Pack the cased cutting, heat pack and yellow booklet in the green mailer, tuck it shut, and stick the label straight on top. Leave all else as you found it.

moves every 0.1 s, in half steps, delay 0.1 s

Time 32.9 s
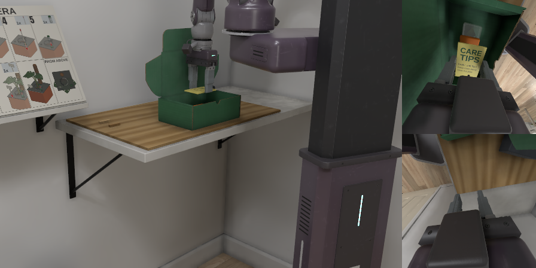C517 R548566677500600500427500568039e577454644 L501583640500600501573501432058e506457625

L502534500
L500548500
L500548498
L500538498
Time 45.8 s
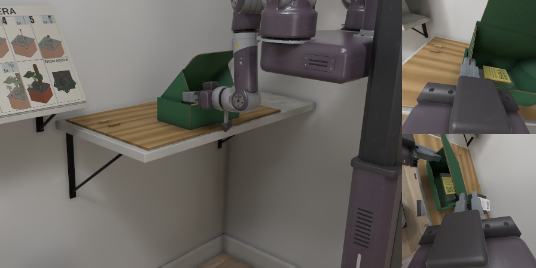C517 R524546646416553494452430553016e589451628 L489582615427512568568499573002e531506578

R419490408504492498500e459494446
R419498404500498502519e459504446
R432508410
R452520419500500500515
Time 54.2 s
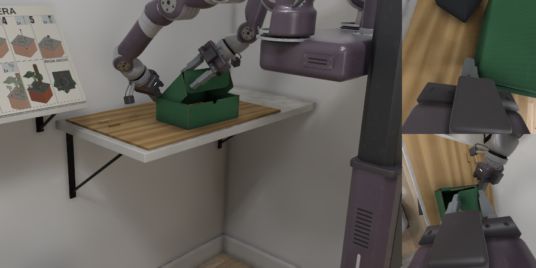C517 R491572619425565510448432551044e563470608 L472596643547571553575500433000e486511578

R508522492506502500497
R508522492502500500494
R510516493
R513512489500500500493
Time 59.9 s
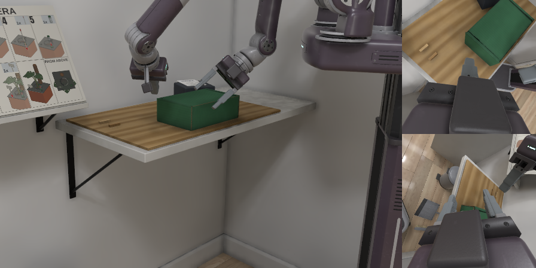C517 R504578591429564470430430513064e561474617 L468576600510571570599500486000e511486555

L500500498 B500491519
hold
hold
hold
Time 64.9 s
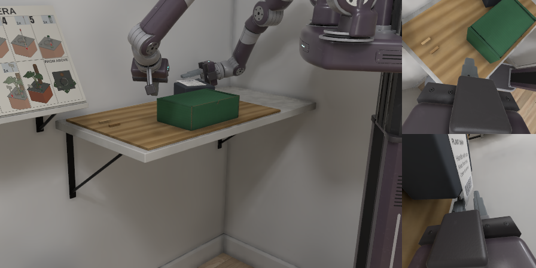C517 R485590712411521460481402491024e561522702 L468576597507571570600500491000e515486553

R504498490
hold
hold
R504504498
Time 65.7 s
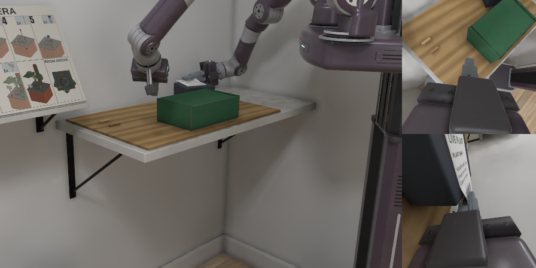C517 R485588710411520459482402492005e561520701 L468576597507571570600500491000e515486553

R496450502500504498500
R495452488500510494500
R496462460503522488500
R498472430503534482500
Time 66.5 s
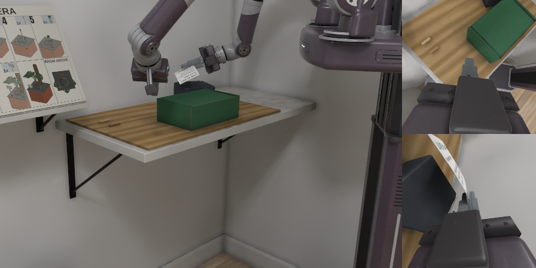C517 R484575693407537491463407497004e557488683 L468576597507571571600500490000e515486553

R519484403508546496500
R529486405510546503500 L506498504
R541486410509546510500 L517498519500502500500
R550486412507544516500 L530496540500504500500
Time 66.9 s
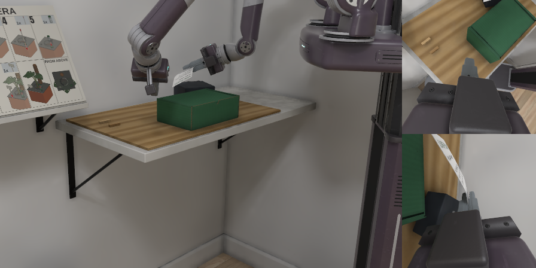C517 R488572672412541524459409504004e554481655 L469576597507571571600500490000e515486553

R556488415507544522500e481526353 L547496564500506500500e507492518
R556492417505544526500 L562496583500508500500e517476553
R552500425503540526500 L567496592498508500500
R547512438501534522500 L569496592500508500500
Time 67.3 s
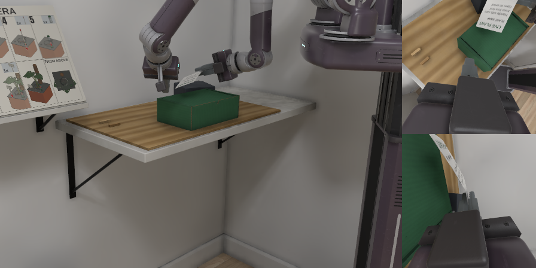C517 R500570654420527553474404509004e552486625 L478576610510570570599500486000e518482561

R534528464499522516500 L568498590500510500500
R521540487499510510500 L562500585500510500500
R508542502 L547510566
R506538506 L532520544500504500500
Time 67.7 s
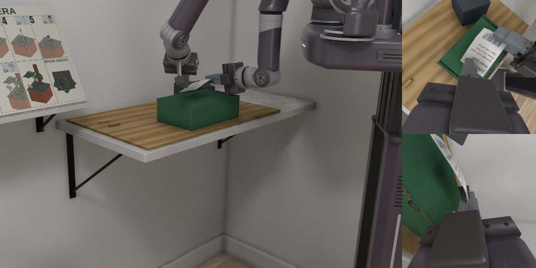C517 R508575646428517567487401511004e556497611 L492576628514571569598500480000e523478574

R504526504498500500500 L517520521
R502514500 L506516506
hold
R502500500
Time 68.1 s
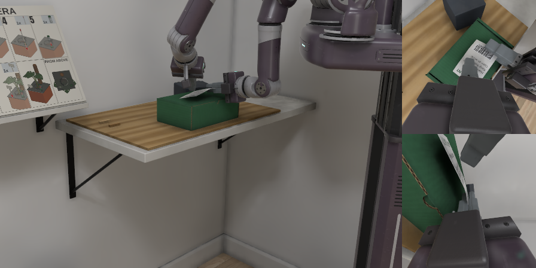C517 R508581647428517567487401512004e555503610 L496580634515571569598500478000e524481578

hold
hold
R502498500
hold
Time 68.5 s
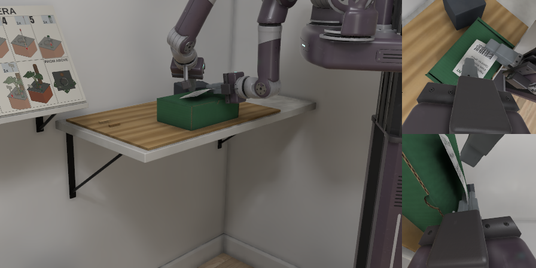C517 R508582647428517567487402512004e555503611 L496580634515571569598500478000e524482578

R502498502 L502500498
R504498504
R504498502
hold
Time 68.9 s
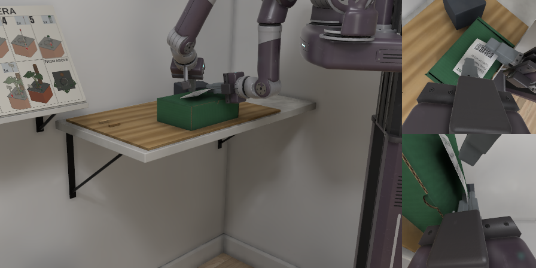C517 R508582647428517567487402512004e555503611 L495581634515571569598500478000e523482578

hold
L500506498
L500516496
L500522496
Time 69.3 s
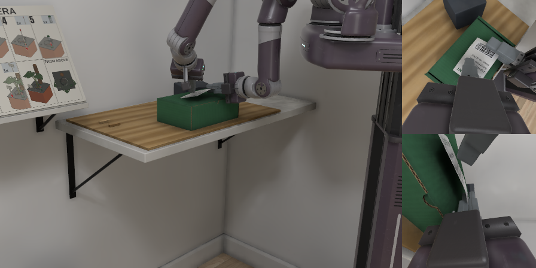C517 R509581647428517567487402512004e555503611 L495582634515571569598500478000e523482578

L500524496500498500500
L500522496
L502514498
hold
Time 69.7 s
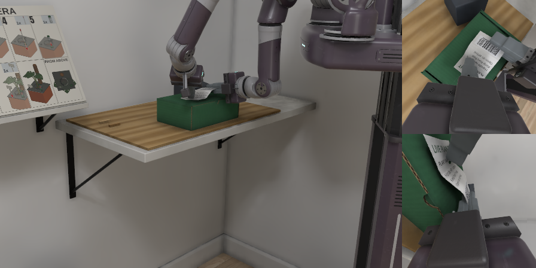C517 R509581647427517566487402512004e555503611 L495586633515571569598500479000e522486578

hold
hold
hold
R502498502500502500512
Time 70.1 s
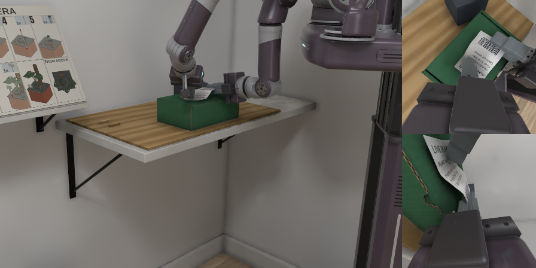C517 R509582647427517566487402512004e555503611 L495586633515570569598500479000e522487578

L506506498
hold
L504504500
R502498504
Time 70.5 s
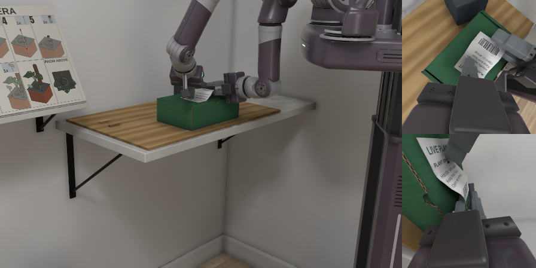C517 R509581647428517567487402512016e555503611 L495586633515571569598500479000e522487578

R507498510
R519490527500500500506
R527478551 L504506500
R532464576500500502517
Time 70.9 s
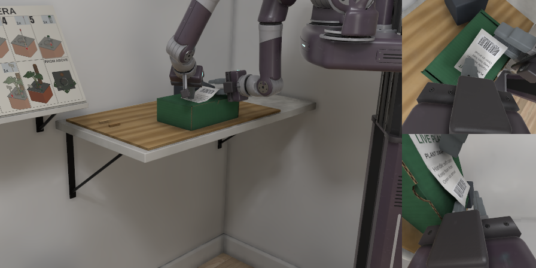C517 R511580651428518567487402512023e555502612 L495586633515571569598500479000e522487578

R531452594
R529444604502500500517 L504504500
R527440605
R524448589502502502504 L504506500
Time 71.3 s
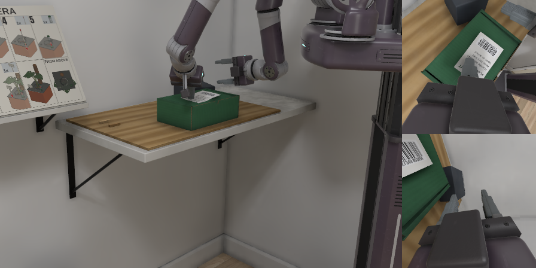C517 R517570671427518566487402512056e553493626 L495586633515571569598500479000e522487578

R517462561
R510478535 L504504500
R505490514500500500500
R502496502
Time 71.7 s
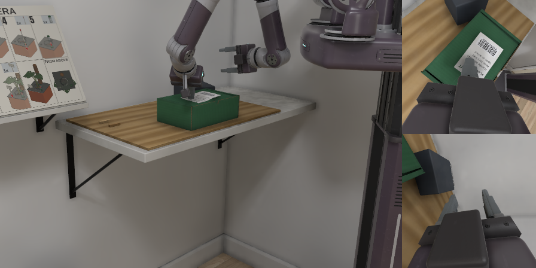C517 R520564682428518567487402512060e552486641 L495586633515571569598500479000e522487578

hold
hold
L508494504
L515486511
L529488527
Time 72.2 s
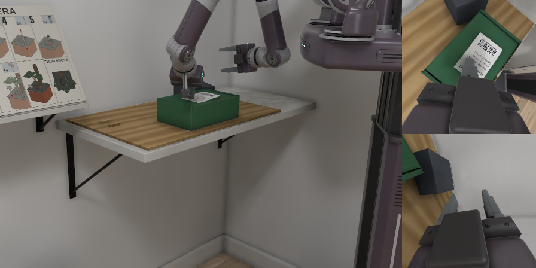C517 R520563682428518567487402512060e552485642 L495586633515571569598500479000e522486578

L540498540
L531508530
L515514513
hold
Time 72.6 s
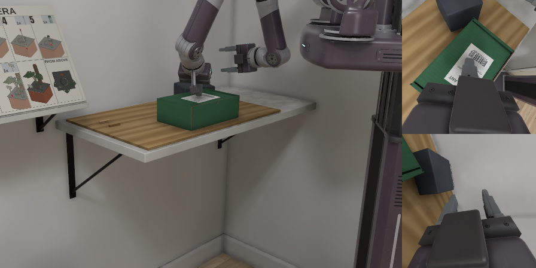C517 R520563682428518567487402512060e552485642 L501585640515571569598500479000e525485582

L502506498
hold
hold
L506494502
L512486509
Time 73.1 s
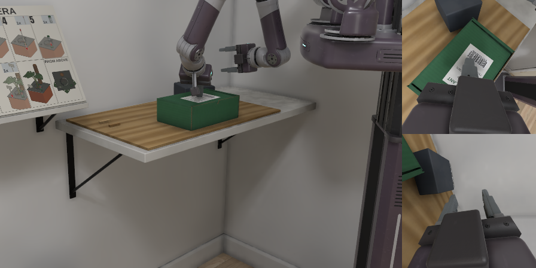C517 R520563682428518567487402512060e552485642 L502586640515571569598500479000e525485583

L527488527
L540498540
L533508530
L513512513
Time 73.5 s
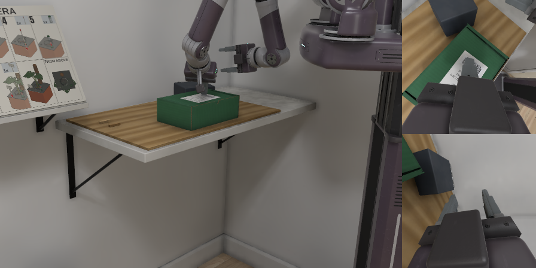C517 R520563682428518567487402512060e552485642 L507585645515571569598500479000e529483586

L502508502
L500506498
hold
hold
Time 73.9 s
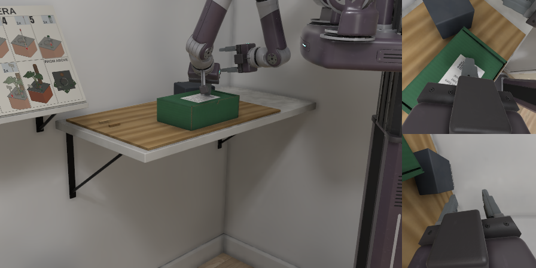C517 R520563682428518567487402512060e552485642 L508586647515571569598500479000e529485588

L500494498
L500480494500500500510
L491456480
L480438457500500500524
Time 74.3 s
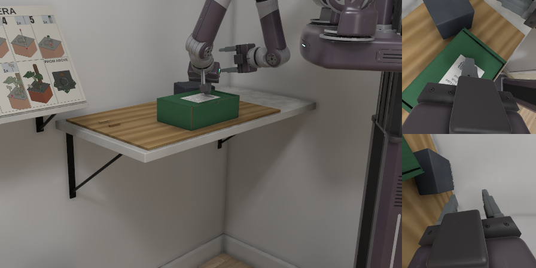C517 R520564682428518567487402512060e552485642 L508583646515571569598500479010e529481586

L465432430
L454434410500500500522
L449438401
L451444405500500500505
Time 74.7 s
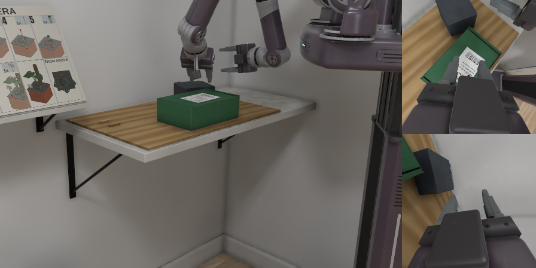C517 R520563682428518567487402512060e552485642 L501571634514571569598500479055e528472577

L464458428
L478472453
L491486478
hold
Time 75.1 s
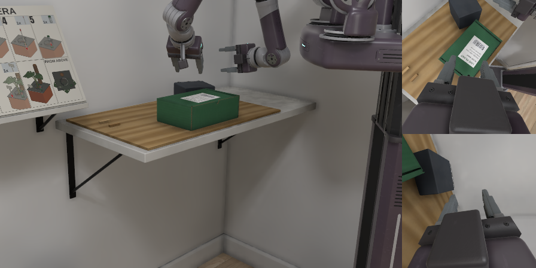C517 R520563682428518567487402512060e552485642 L492562619514571569598500479060e526466567

hold
L502498500
hold
hold
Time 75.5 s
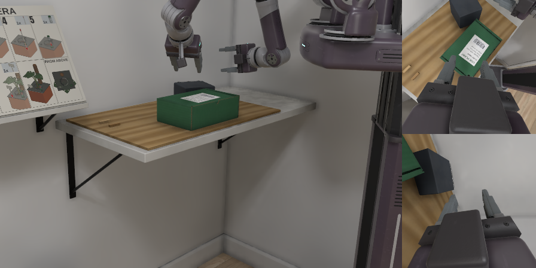C517 R520563682428518567487402512060e552485642 L492562618515571569598500479060e526466566

hold
hold
hold
hold
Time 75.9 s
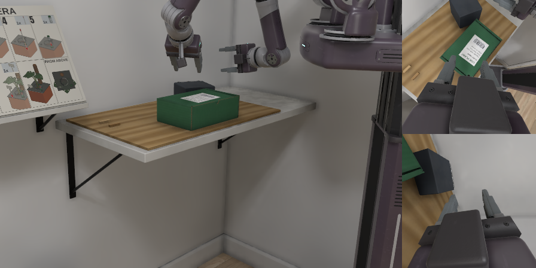C517 R520563682428518567487402512060e552485642 L492562618515571569598500479060e526466566

done
